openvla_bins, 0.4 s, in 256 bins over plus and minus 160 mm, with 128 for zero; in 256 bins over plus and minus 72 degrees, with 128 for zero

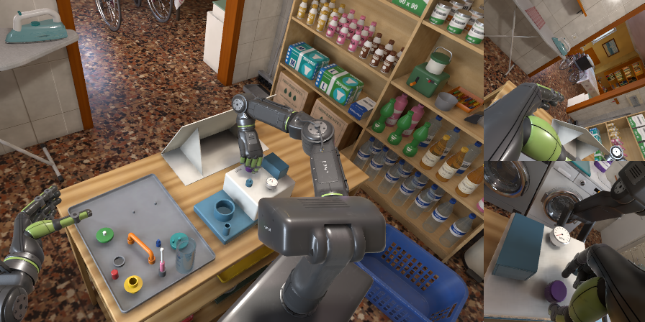R 31 13 1274, -14 68 72, 37 71 -60, 27, tips 16 18 124, 15 76 125, 6 44 74, -10 40 66, -21 40 59. L -352 85 729, 59 -51 62, 81 32 -50, 96, tips 15 12 123, 21 -106 124, 4 -106 125, -13 -107 122, -28 -104 102. Base. Camera 1060, 15 -69 -71

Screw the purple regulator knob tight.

128 129 130 128 128 128 72 128 128 128 128 128 128 128 128 128 128 128 128 128 128 128 128 128 128 128 128 128 255 128 128 128 128 128 128 128 128 128 128 128 128 128 128 128 128 128 128
